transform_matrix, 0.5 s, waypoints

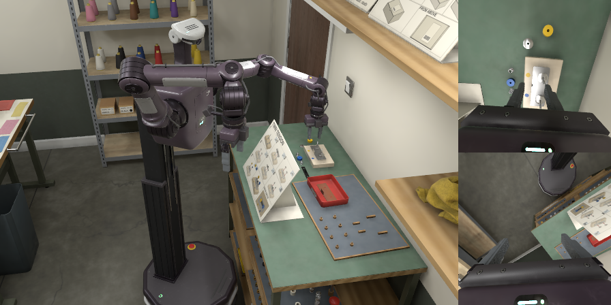R 396 -347 496, 0 0 -100, 0 100 0, 110. L 513 511 115, 0 0 -100, 88 48 0, 41. Base. Camera 792 -1378 1238, -31 78 -55, 93 36 -1
right matrix: -1.000 0.000 -0.003 0.396 0.000 1.000 0.001 -0.347 0.003 0.001 -1.000 0.496; gripper: 0.110
left matrix: -0.477 0.879 -0.004 0.513 0.879 0.477 0.001 0.511 0.002 -0.003 -1.000 0.115; gripper: 0.041
base: 0.000 0.000 0.000

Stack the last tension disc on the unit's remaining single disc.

right matrix: -1.000 0.000 -0.003 0.395 0.000 1.000 0.002 -0.347 0.003 0.002 -1.000 0.497
left matrix: -0.480 0.877 0.001 0.448 0.877 0.480 -0.002 0.575 -0.003 0.000 -1.000 0.076
base: 0.000 0.000 -0.001
